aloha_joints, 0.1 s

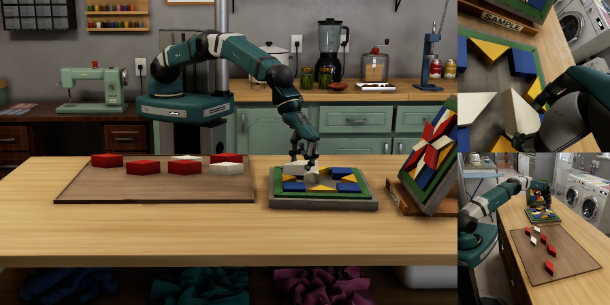R joints -65 66 42 43 -7, 368 695 91, 2 -14 -99, 32 94 -13, 22, tips 15 20 125, 15 72 126, 6 43 69. Torso joints 653. Base. Camera 1630 1239 506, -82 -50 -27, -52 85 -1
[-1.140, 1.145, 0.724, 0.753, -0.128, 0.23, 0.015, 0.020, 0.125, 0.015, 0.072, 0.126, 0.006, 0.043, 0.069, 0.653, 0.000, 0.000, 0.000]

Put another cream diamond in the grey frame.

[-1.141, 1.154, 0.717, 0.743, -0.125, 0.08, 0.015, 0.025, 0.123, 0.016, 0.068, 0.125, 0.006, 0.043, 0.070, 0.653, 0.000, 0.000, 0.000]
